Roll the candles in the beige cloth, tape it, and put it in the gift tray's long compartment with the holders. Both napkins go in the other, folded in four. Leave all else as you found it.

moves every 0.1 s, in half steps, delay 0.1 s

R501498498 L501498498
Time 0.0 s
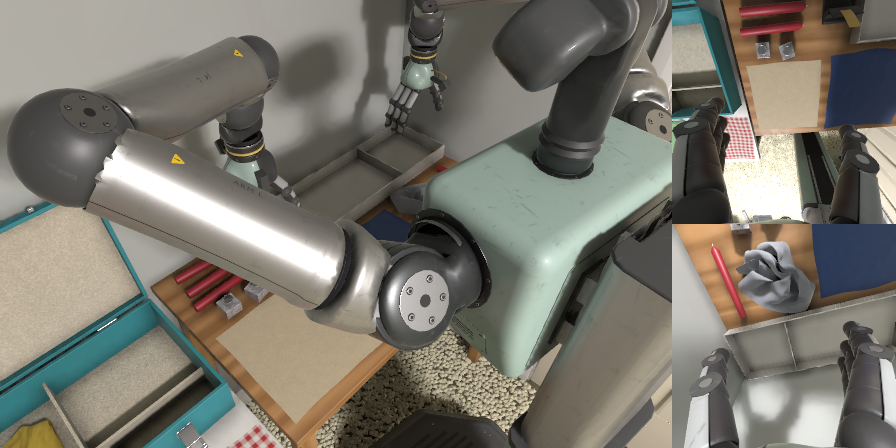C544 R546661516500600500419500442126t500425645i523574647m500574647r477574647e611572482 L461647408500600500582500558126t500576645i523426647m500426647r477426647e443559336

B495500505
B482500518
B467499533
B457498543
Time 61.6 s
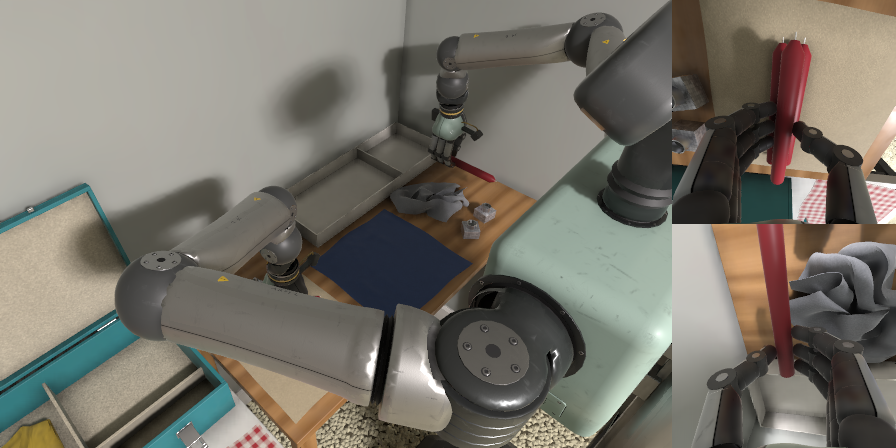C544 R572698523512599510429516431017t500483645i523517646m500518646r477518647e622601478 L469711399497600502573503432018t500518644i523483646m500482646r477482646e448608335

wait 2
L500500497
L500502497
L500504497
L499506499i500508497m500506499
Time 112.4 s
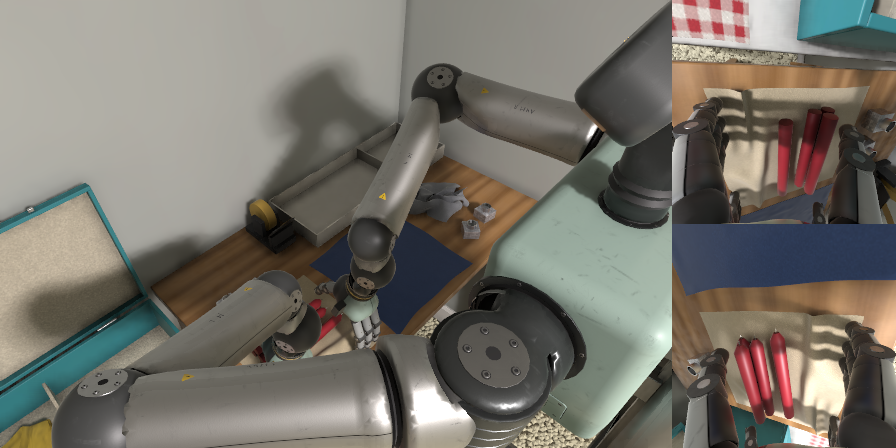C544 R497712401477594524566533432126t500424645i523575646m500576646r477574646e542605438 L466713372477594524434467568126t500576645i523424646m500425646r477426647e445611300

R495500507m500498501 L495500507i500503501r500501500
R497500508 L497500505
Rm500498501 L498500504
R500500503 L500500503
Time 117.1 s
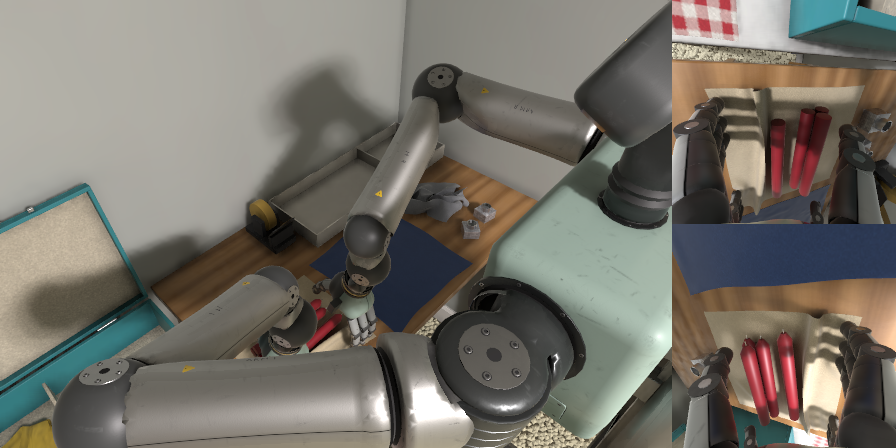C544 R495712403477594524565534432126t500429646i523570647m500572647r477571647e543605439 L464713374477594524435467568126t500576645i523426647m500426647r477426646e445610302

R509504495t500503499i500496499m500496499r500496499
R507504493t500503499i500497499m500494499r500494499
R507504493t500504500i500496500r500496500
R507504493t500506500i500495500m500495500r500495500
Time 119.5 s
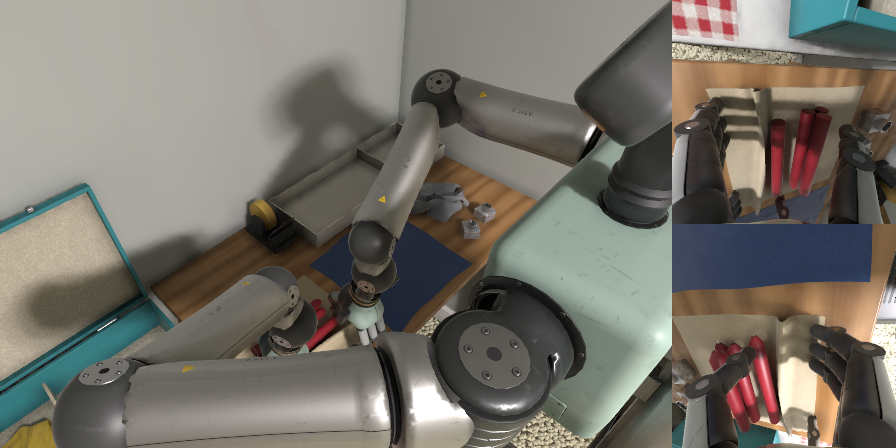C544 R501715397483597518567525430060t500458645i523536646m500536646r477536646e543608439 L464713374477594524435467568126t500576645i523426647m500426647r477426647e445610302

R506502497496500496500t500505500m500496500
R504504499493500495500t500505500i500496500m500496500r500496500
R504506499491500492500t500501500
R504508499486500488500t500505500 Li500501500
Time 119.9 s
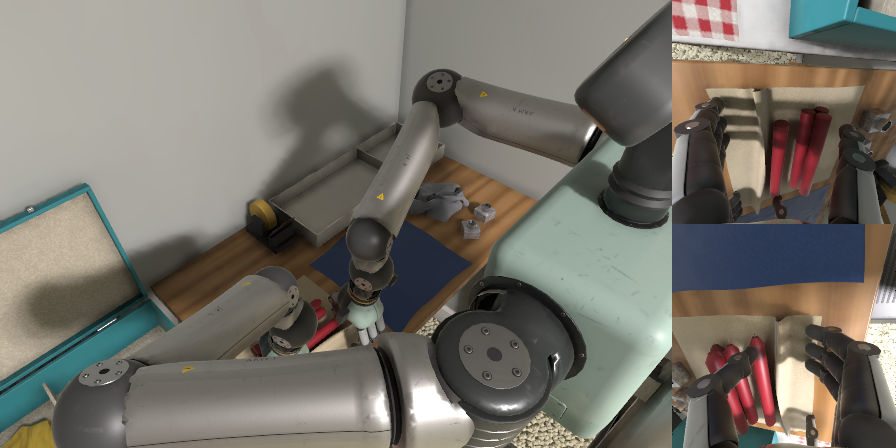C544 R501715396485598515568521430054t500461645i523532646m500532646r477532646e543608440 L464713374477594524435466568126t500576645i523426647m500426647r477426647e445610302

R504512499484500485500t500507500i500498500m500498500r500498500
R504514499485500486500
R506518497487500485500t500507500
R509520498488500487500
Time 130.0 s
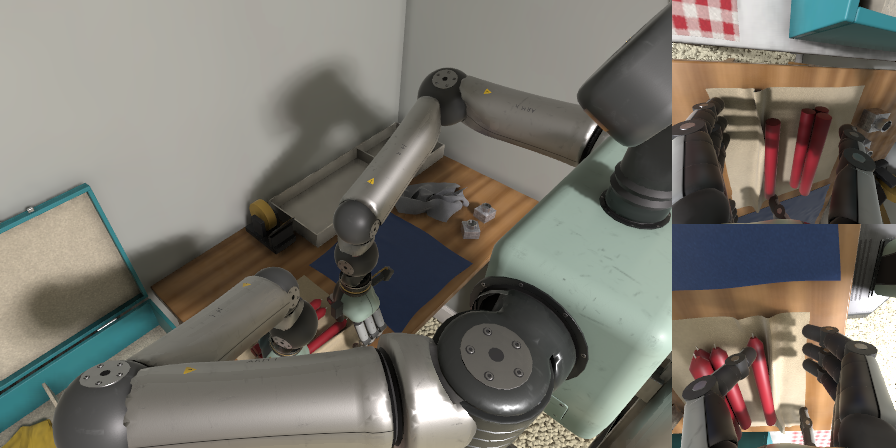C544 R502714394498600502569503428053t500458643i523529646m500529646r477529646e546610444 L464713374477594524435466568126t500576645i523426646m500426646r477426646e445610302

Lr500499500
hold
hold
R510520496495498494500
R510512499497498497500 Lr500501500
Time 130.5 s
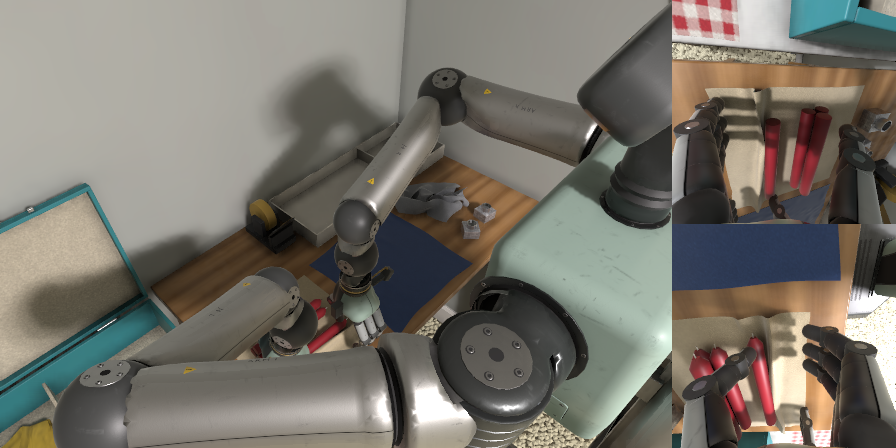C544 R502714394497600502569503428053t500458643i523529646m500529646r477529646e546610444 L464713374477594524435466568126t500576645i523426647m500426646r477425646e445610302

R506500500499500499500
R504492502501500499500
R503486503t500504501i500504500m500504500r500504500
R501484501
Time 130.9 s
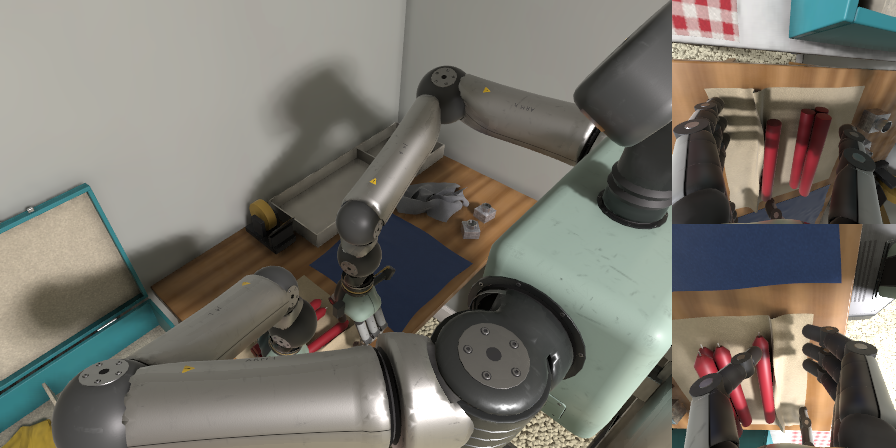C544 R503713395496600504570506429046t500466644i523529646m500529646r477529646e546609443 L464713374477594524434467568126t500576645i523426647m500426646r477426646e445610302

R500488503t500499500
R501492501t500499500
hold
R501498499 Li500501500
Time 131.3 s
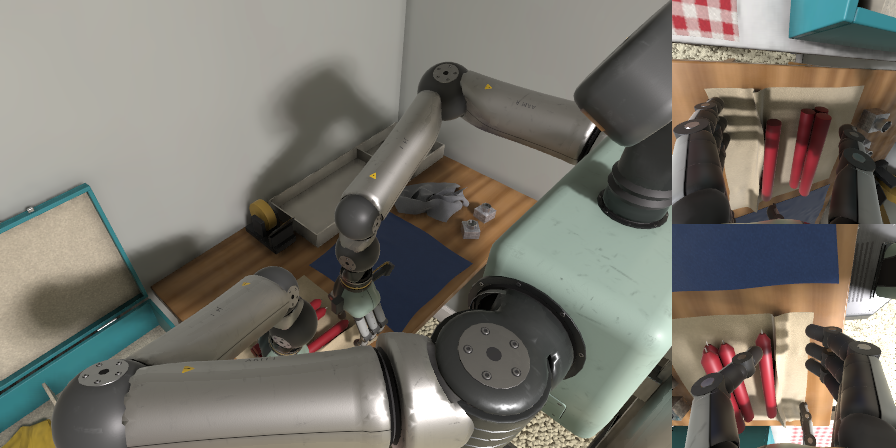C544 R503711395497600504570505428050t500466645i523533646m500533646r477533646e546607444 L464713374477594524435466568126t500576645i523426647m500426646r477426646e445610302

hold
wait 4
R501500501
hold
R503500500
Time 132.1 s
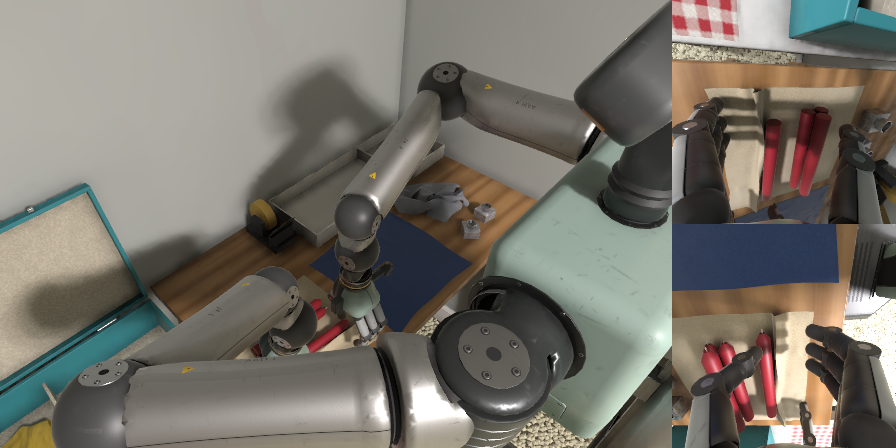C544 R502711395497600504570505428050t500466645i523533646m500533646r477533646e546607444 L464713374477594524435466568126t500576645i523426646m500426646r477426646e445610302

Li500501501
hold
R503500500 Lt500498500i500502500m500501500r500501500
L503498500t500494502i500504501m500503501r500503501
R504500502 L503496497t500497499i500503500m500503500r500503500
L503494497t500496501i500502501m500503501r500503501
R505498503 L504492499t500490503i500505502m500506502r500506502
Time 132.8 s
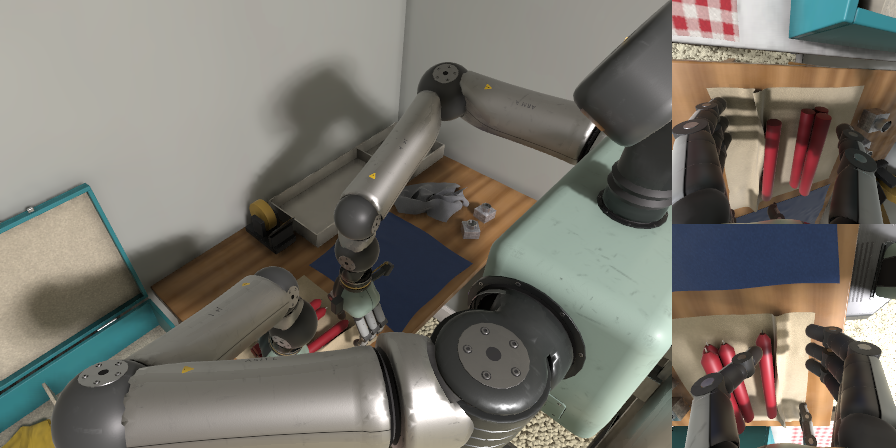C544 R502711395497600504570505428050t500466645i523533646m500533646r477533646e546607444 L464713374477594524435466568126t500573646i523428647m500428647r477428647e445610301

R505498503 L506492497t500500499i500502500m500502500r500501500
R507498505t500502500i500499500m500499500r500499500 L504492496t500499498i500503499m500503499r500502499
R507500505t500505499i500498500m500498500r500498500 L504492496
R505500503t500501500i500499500m500499500r500499500 L504492496t500496501i500501500m500501500r500502500
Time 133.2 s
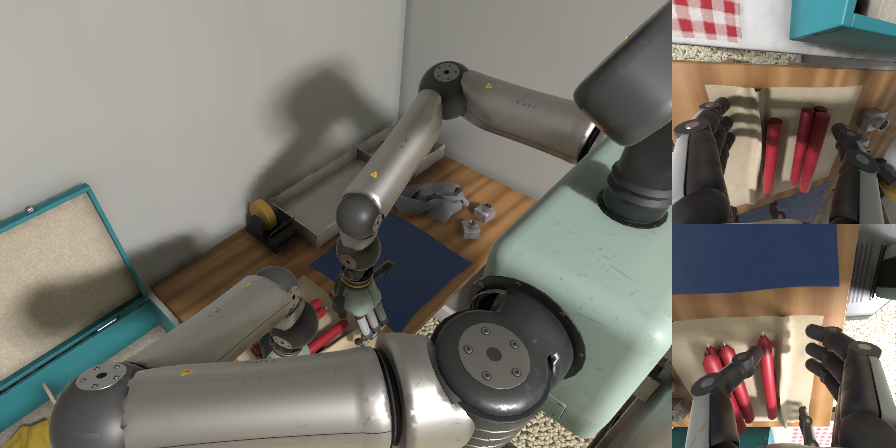C544 R503711396497600504570505428050t500466645i523533646m500533646r477533646e547607445 L465711373477594525435466568117t500567647i523432648m500432648r477432648e445609300

R505500503499500499500 L504494496t500501499i500500499m500500499r500500499
R507498505 L504496496499500499500t500498500i500503500m500503500r500503500
L504498496t500499500i500501500m500501500r500501500
R504500504 L503500495t500490501i500505501m500505501r500505501
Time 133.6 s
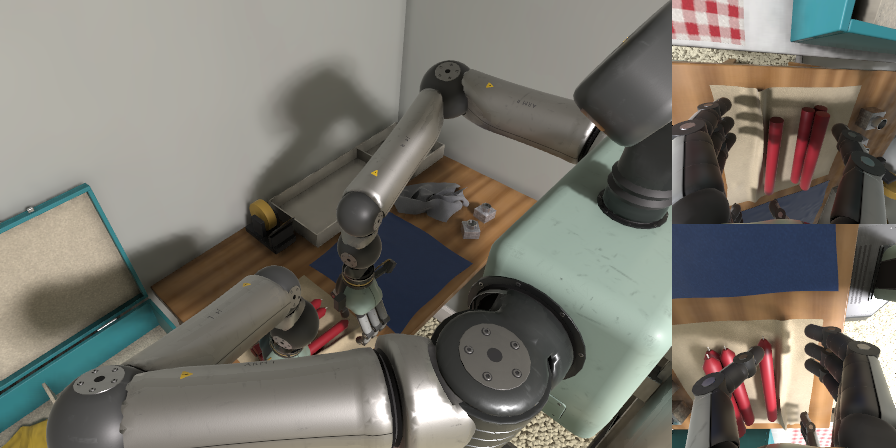C544 R504711397498600503570504428047t500467644i523532646m500532646r477532646e547607446 L465710373477594525435466568116t500567646i523433647m500434647r477434647e445609300

R507500505 L502500493497500500500t500499499i500502500m500502500r500502500
R507500505497500500500 L500498492t500498499i500504500m500504500r500504500
R507500505 L500498492497500497500t500500498i500503499m500503499r500503499
R507500505t500501500m500499500 L500500492497500497500t500498499i500503499m500504499r500504499
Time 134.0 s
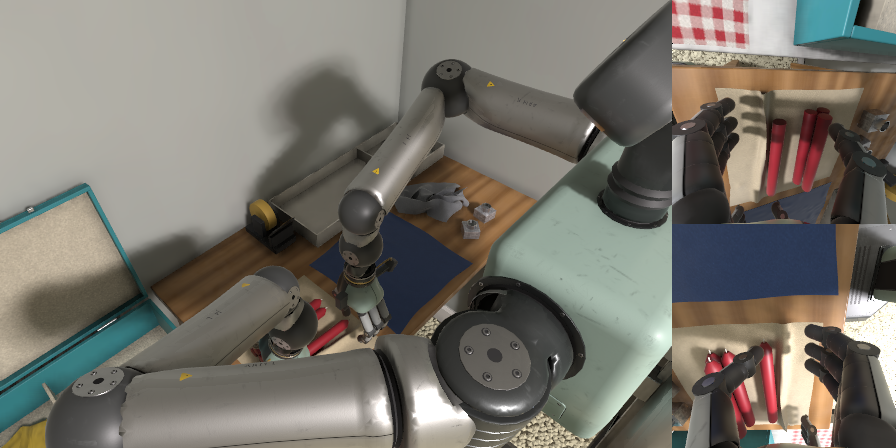C544 R505711398498600502570503428047t500467645i523532646m500532646r477532646e548607447 L465710371477595523434468568107t500563646i523438647m500438647r477438647e445609299

R508500503t500505500i500498500m500498500r500498500 L499500493497500497500t500497500i500504500m500504500r500504500
R508500503499500499500t500501500i500499500m500499500r500499500 L499498490497500497500t500497500i500505500m500505500r500505500
R507500505 L499498490497500497500t500497500i500505500m500505500r500505500
R507500505i500499500r500499500e501492501 L498500491495500497500t500496500i500505500m500505500r500505500
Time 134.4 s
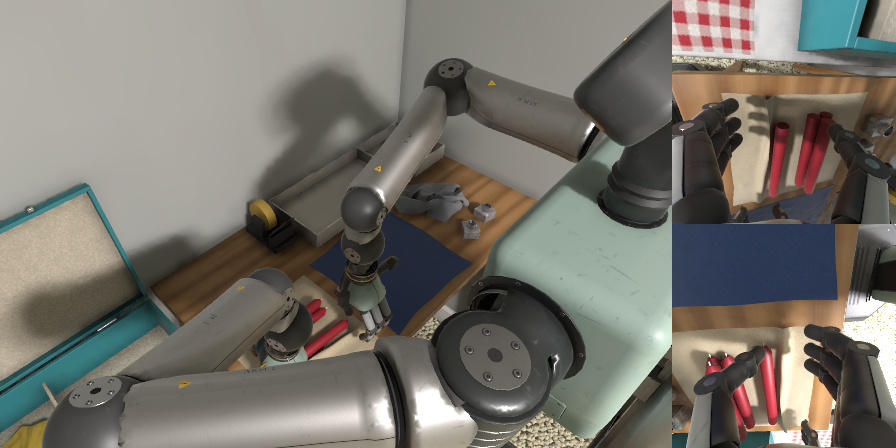C544 R506711398498600502570503428044t500469645i523531646m500531646r477531646e550608448 L465711369480596522434470569101t500561645i523441647m500442647r477442647e445609296

R507500505e501492501 L498500491495500497500i500505500m500504500r500505500
R507500505e503502503 L500498492496500496500t500494500i500505500m500505500r500505500
R507500505499500499500e504504504 L500498492496500496500t500496500i500505500r500504500
Rm500499500 L499498493496500496500t500494500i500505500m500505500r500505500
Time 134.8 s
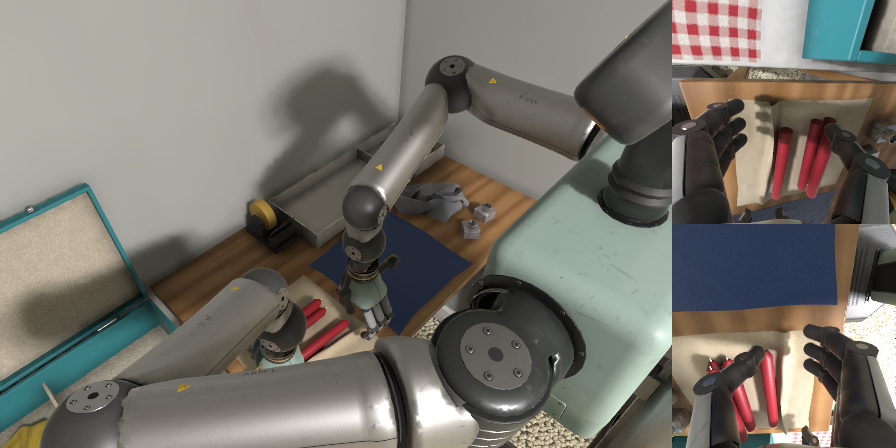C544 R507712400499600501570502428045t500468645i523530646m500531646r477530646e550607449 L464711367483597518433475570091t500557645i523448647m500448646r477449646e445608295

R503500503 L499500493495500497500t500496500i500504500m500504500
R504500502t500501500 L502500493495500497500t500494500i500505500m500505500r500505500
R504500502t500504500i500498500m500498500r500498500 L503500495496500496500t500496500i500504500m500504500
Rt500501500i500499500m500499500r500499500 L503500497496500496500t500496500i500505500m500505500r500505500
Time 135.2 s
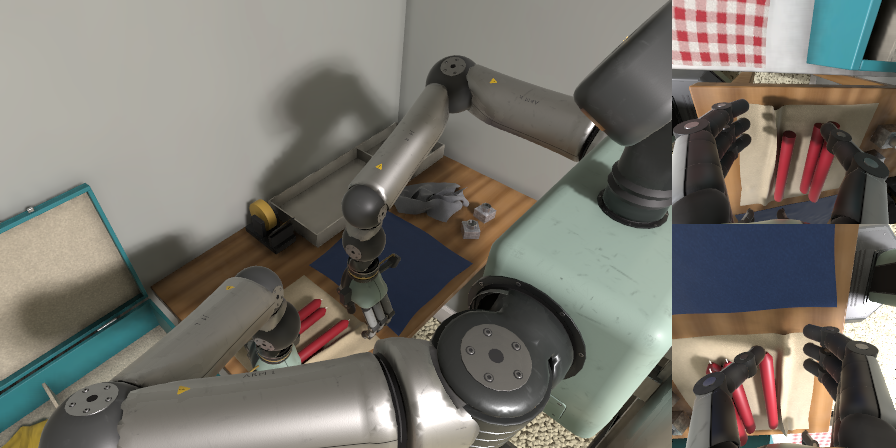C544 R507712400499600501570501428044t500468645i523530646m500530646r477530646e551607449 L463711365486598515432480571081t500552645i523453646m500453646r477453646e445608295

L506500497495500497500t500496500
R503500500t500499500 L506500497495500497500t500496500i500504500m500504500r500504500
L506500497495500494500t500496500i500503500r500503500
L504500496493500493500t500496500i500504500m500504500r500504500
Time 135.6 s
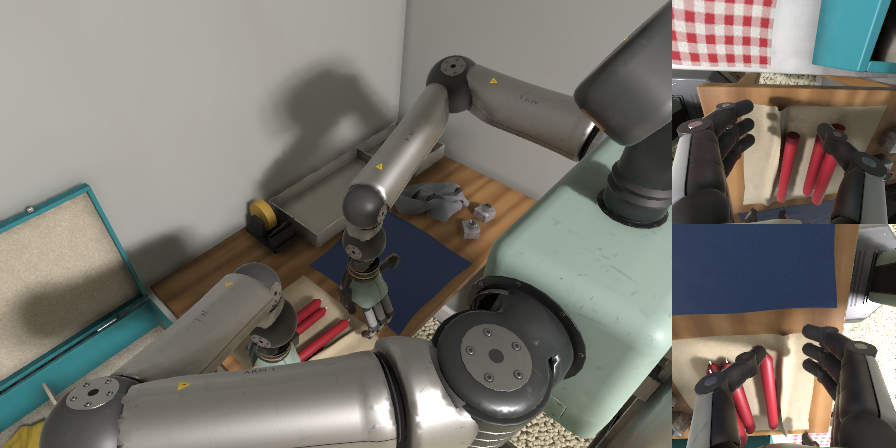C544 R507712400499600501570501428042t500470645i523529646m500529646r477529646e551607450 L464711365489599512432484571073t500548645i523457646m500458646r477457646e445607296

L504500496492500494500t500496500
L504502496492500494500t500495500i500505500m500505500r500504500
L506502497495500494500t500495500
R503500500 L506502497495500494500t500495500i500504500m500504500r500505500
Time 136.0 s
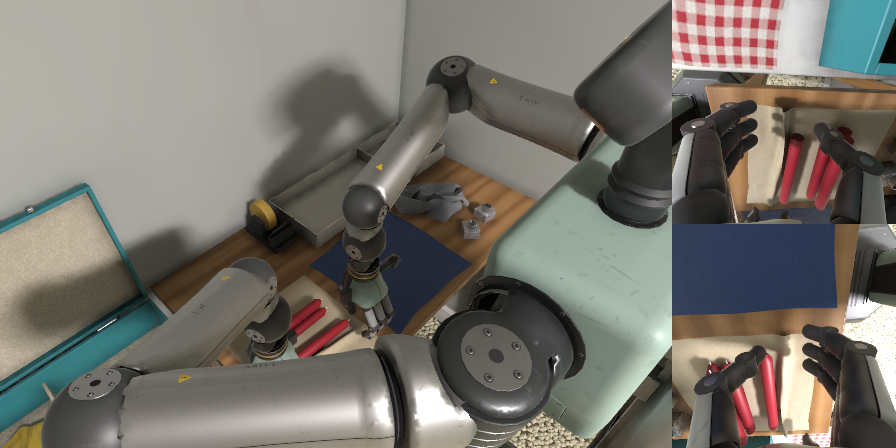C544 R507712400499600501570501428042t500470645i523529646m500529646r477529646e551607450 L464712364494600506431492572064t500544645i523462647m500462646r477462646e445607298

L504500499493500495500t500495500i500503500m500503500
L503500500493500495500t500495500i500504500m500504500r500505500
L504502499496500496500t500495500r500503500
R503500500 L504502499497500497500t500495500
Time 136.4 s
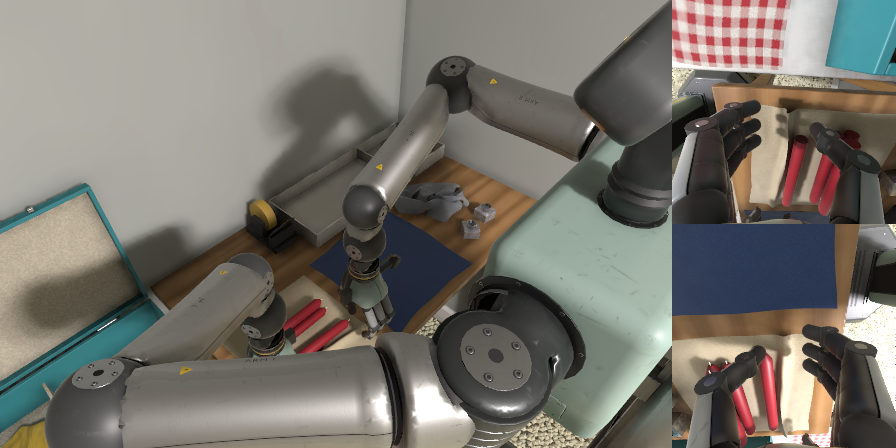C544 R507712400499600501570501428042t500470645i523529646m500529646r477529646e551607450 L465713363499600501431498572055t500539645i523466647m500466646r477466647e445607301

L501502499t500494500i500503500m500503500r500503500
R503502500499500499500 L500500500499500499500t500499500i500501500m500501500r500501500
L503500500t500497500i500502500m500502500r500502500
R503502500499500499500 L503502500t500500499i500499500m500499500r500499500
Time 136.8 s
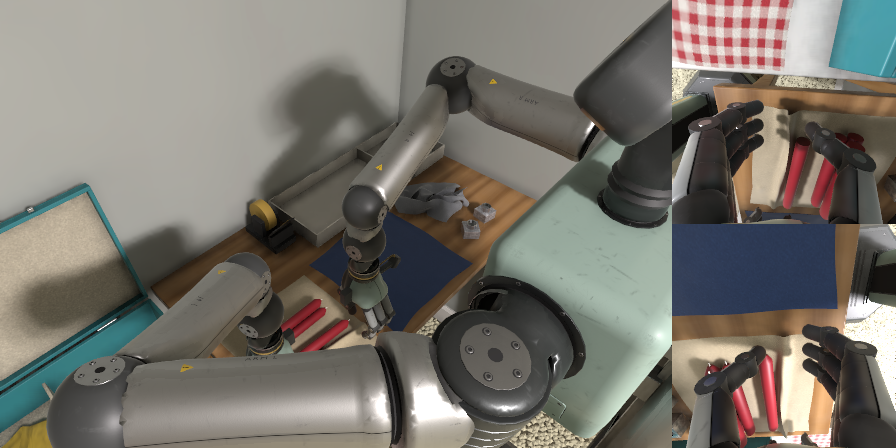C544 R507713400500600500570501428042t500470645i523529646m500529646r477529646e551607450 L465714363500600500431500572048t500534645i523468647m500468647r477469647e445608301

R503504500 L503504500t500499500
R501506499 L503506500t500501500i500499500m500499500
R501508499 L503508500
R503510500 L501510499
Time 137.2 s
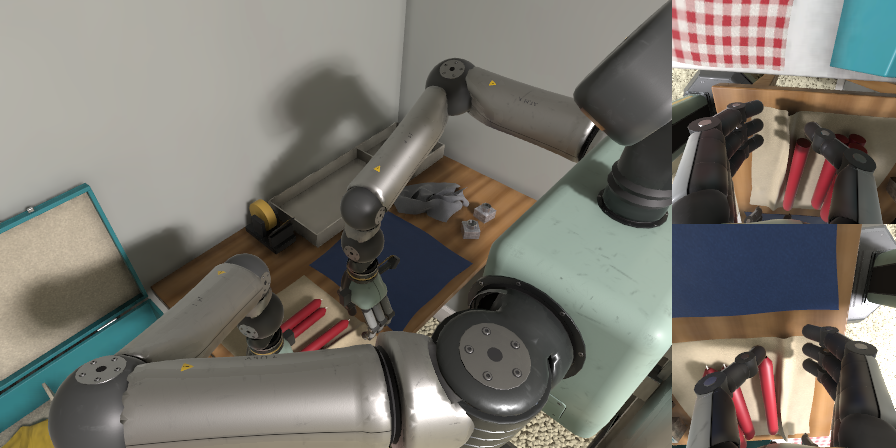C544 R507714400501600500570499428042t500470645i523529646m500529646r477529646e550608449 L465715363501600500431501572047t500533645i523468647m500468647r477468647e445608302

R503512500 L501510499
R503512500 L503510500
R503510500 L503510500
R503506500 L503506500
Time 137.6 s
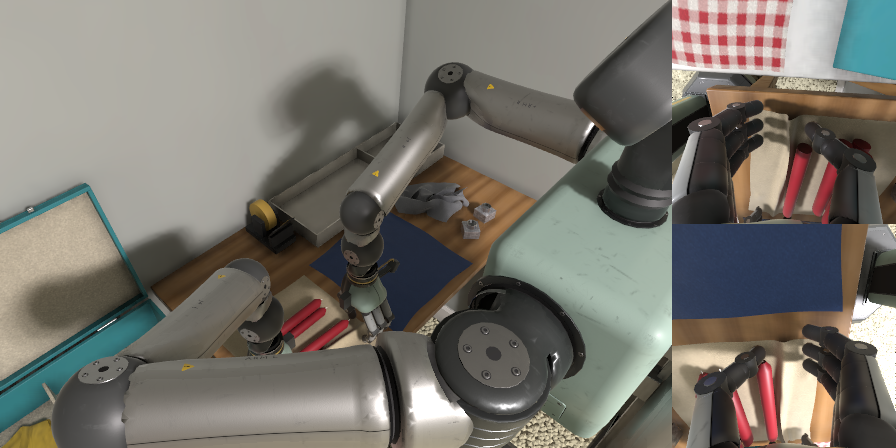C544 R507717400501600500570499428042t500470645i523529646m500529646r477529646e550610449 L465717363501600500431501572048t500534645i523468647m500468647r477468647e444609302

L503502500
R504500499
hold
R503500500t500499500
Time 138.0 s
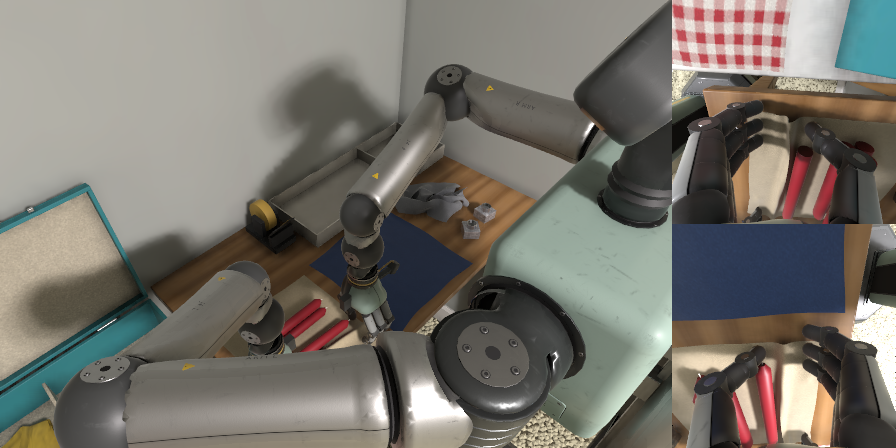C544 R507718400501600500570499428042t500469645i523529646m500529646r477529646e550611449 L465719363501600500431501572048t500534645i523468647m500468647r477468647e444610303

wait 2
R503500497t500501500 L504498499t500498500i500501500m500501500r500501500
Rt500507499i500496500m500496500r500497500 Lt500492498i500504499m500504499r500504499
R506500497t500515496i500492498m500492498r500492498 L504500496t500484496i500509498m500508498r500509498
R506500497t500523492i500488497m500488497r500488497 L504498496t500476492i500513497m500513497r500513497
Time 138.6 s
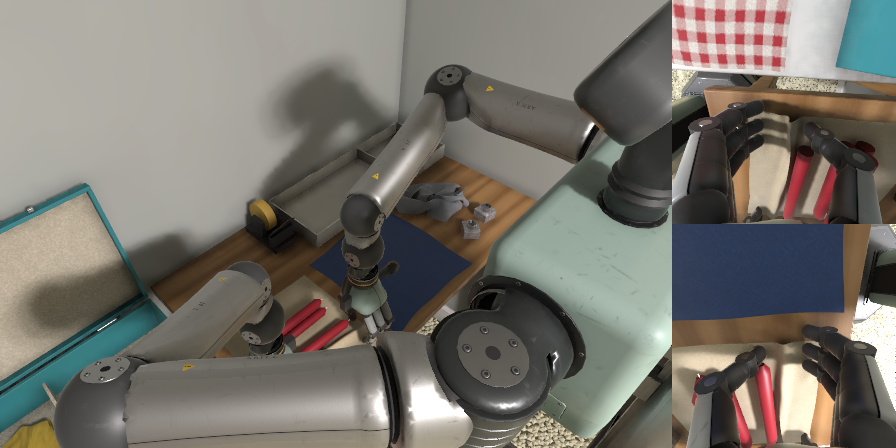C544 R507718400501600500570499428041t500470644i523529646m500529646r477529646e550611449 L465719363501600500431501572045t500532645i523469646m500469646r477469646e444610303

Rt500522492i500487497m500487497r500487497 L506498497t500478493i500513498m500513498r500513498
R503500497t500512496i500492499m500492499r500492499 L504498499t500507503i500498502m500497502r500497502
R504500496t500487506i500505503m500505503r500505503 L504498496499500499500m500495503r500494503
R506498497t500484507i500507503m500507503r500507503 L504498496t500514506i500495502m500495502r500495502
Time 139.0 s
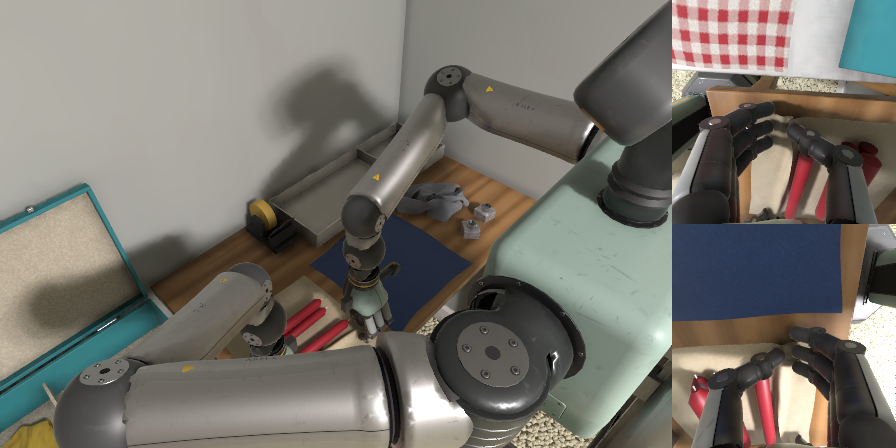C544 R508718400501600500570499428006t500492638i523515644m500515644r477516644e550611449 L466719363501600500431501572020t500516641i523479645m500478645r477478645e444610302

R506498497499500499500 L504498499
Rt500494502i500501500m500502501r500502501 L504498499t500501501i500502500m500502500r500502500
R504500499t500498501m500501501r500501501 L504500499t500497499
R504500499t500499501i500499500 L504500496t500492498i500505499m500505499r500505499
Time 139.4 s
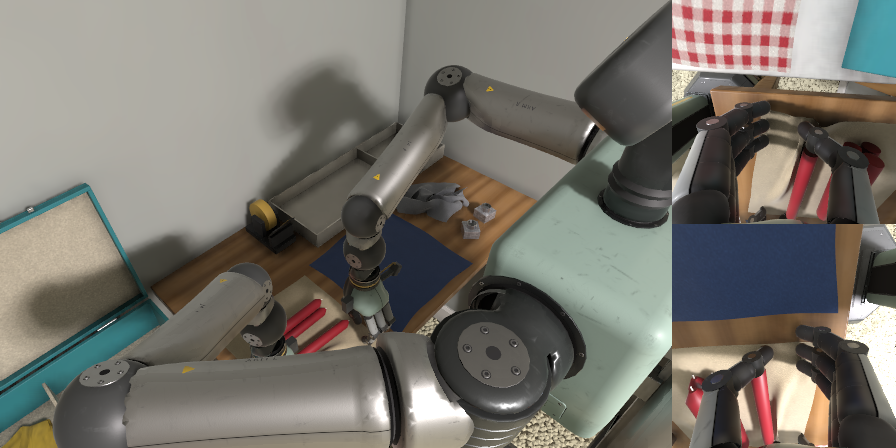C544 R508718399501600499570498428025t500479644i523522646m500521646r477521646e550611449 L466718362501600499431502572032t500525645i523476647m500476647r477476647e445610302

R504500499t500501500i500499500m500499500r500499500 Lt500498500i500502500m500502500r500502500
R506502497t500509498i500495499m500495499r500495499 L506500497t500494499i500504499m500504499r500504499
R506502497t500517494i500491497m500491497r500491497 L506498497t500486496i500508498m500508498r500509498
R506500497t500523490i500487496m500488496r500488496 L506498497497500500500t500478491i500513496m500513496r500513496
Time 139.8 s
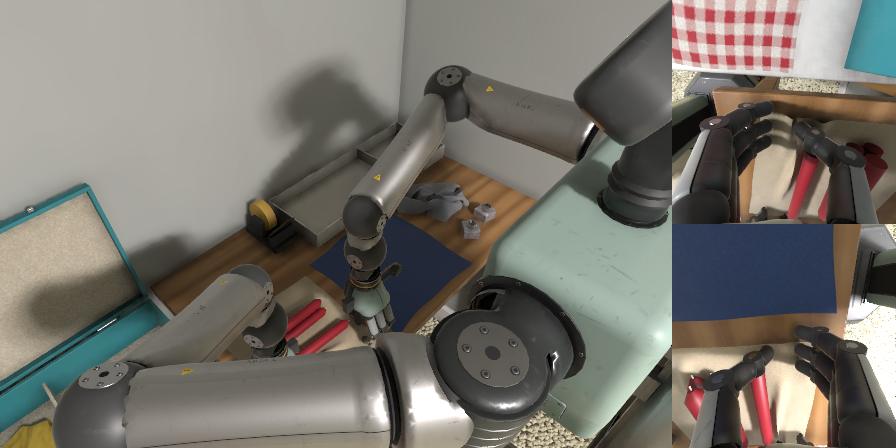C544 R509718399501600499570498428023t500479644i523520646m500520646r477520646e550611449 L467719361501600499431501572024t500521644i523479646m500479646r477479646e445610301

R504500496i500489497m500489497r500489497 Lt500480491i500512496m500512496r500512496
Rt500511496 L504498499500500500500t500490496i500507498m500508498r500507498
R506498497499500499500t500503501i500497500m500496500r500497500 Lt500514507i500494503m500494503r500494503
R506498497t500486508i500507504m500504503r500507504 L504498496t500515508i500493504r500493504
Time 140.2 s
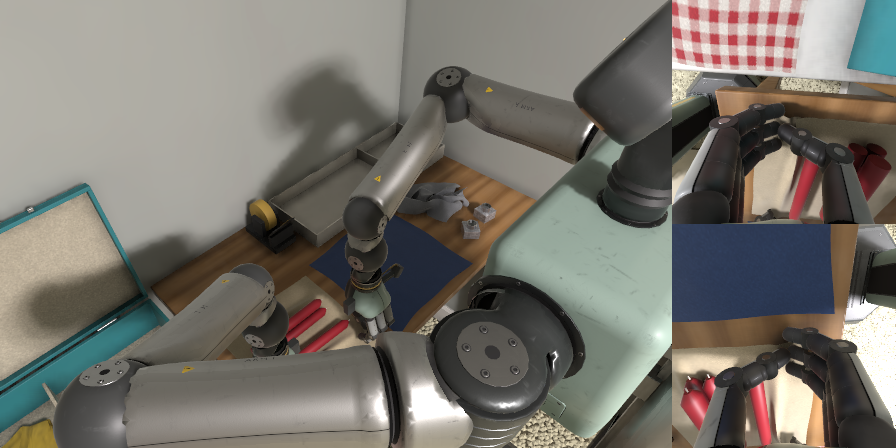C544 R509718398501600499570498428000t500498637i523508643m500511644r477508643e550612449 L467719361502600498431502572000t500502637i523492642m500489643r477492642e445610302

L506498497m500496503
R503500497i500506503 L506498497
Rm500503501
Rt500495502m500503501r500503501
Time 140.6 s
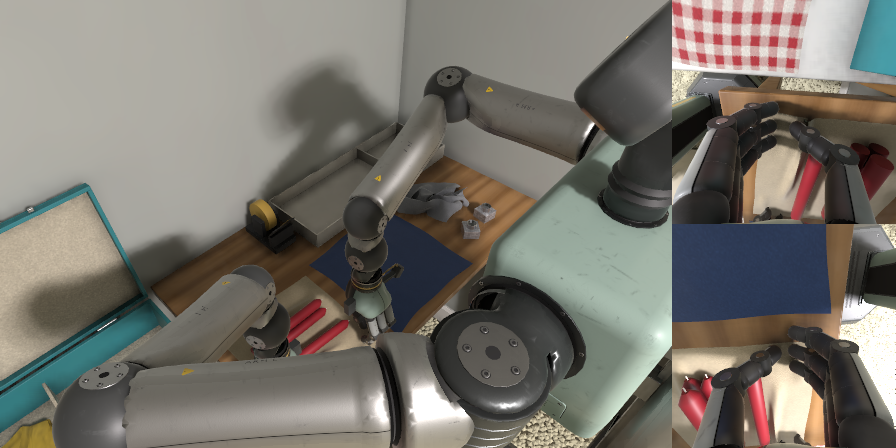C544 R510718398502600498570497428007t500488643i523514646m500512646r477512646e550612449 L468719360502600498431502572013t500515644i523485646m500484647r477485646e445610301

R503500500t500495502m500503501 Lt500502501
Rt500494502m500503501r500503501
Lt500503501
Rt500494502m500501500r500501500
Rt500494502i500502500m500502500r500502500 Lt500504501i500499500m500499499r500499500
R501498501t500494502m500501500r500501500 L503496500
